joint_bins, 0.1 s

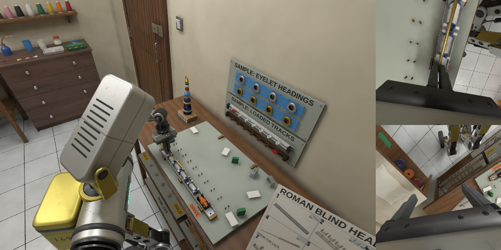R joints 145 73 -102 122 -53 115 -124, 270 -300 315, 0 0 -100, 0 100 0, 110. L joints 108 121 -110 134 -90 85 -50, 225 395 63, 9 -19 -98, -90 -43 0, 5. Torso joints 353. Base. Camera 259 -367 862, 8 77 -64, 99 -11 -1

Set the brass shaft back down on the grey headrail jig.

128 128 128 128 128 128 128 255 132 128 131 130 128 134 131 0 129 128 128 128
